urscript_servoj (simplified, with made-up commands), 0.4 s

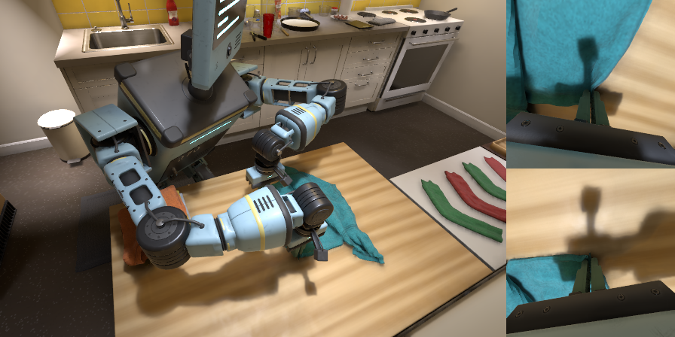R joints 124 17 -86 79 -91 94 -97, 582 -62 15, -1 0 -100, -36 -93 0, 4. L joints 136 20 -97 120 97 -82 77, 384 33 16, 0 0 -100, -37 -93 0, 4. Torso joints 273. Base. Camera 704 -424 648, -46 57 -68, 75 66 4
right: servoj([2.1655, 0.2923, -1.4977, 1.3734, -1.5936, 1.6331, -1.6928])
right: rq_move(245)
left: servoj([2.3658, 0.3530, -1.6954, 2.1026, 1.6879, -1.4300, 1.3519])
left: rq_move(245)
set_torso([0.273])
set_base([0.000, 0.000, 0.0000])

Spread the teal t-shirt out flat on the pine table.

right: servoj([2.1973, 0.2960, -1.4984, 1.3782, -1.5746, 1.6898, -1.6904])
right: rq_move(240)
left: servoj([2.3611, 0.3649, -1.6474, 2.1039, 1.7265, -1.4118, 1.3437])
left: rq_move(241)
set_base([0.000, 0.000, -0.0003])
